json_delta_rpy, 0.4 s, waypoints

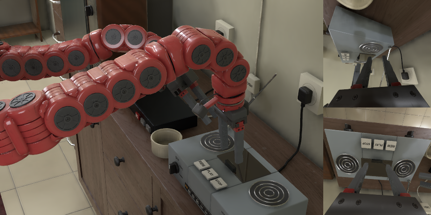R 737 -259 141, 10 0 -99, 0 100 0, 54. L 770 -103 143, 37 -65 -66, 87 50 0, 31. Camera 180 -1066 839, 36 78 -51, 90 -43 -1

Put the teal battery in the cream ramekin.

{"right": {"position": {"x": 0.6, "y": -1.1, "z": -35.6}, "rotation": {"roll": 0.0, "pitch": 0.1, "yaw": 0.0}}, "left": {"position": {"x": 0.0, "y": -0.1, "z": -0.3}}}
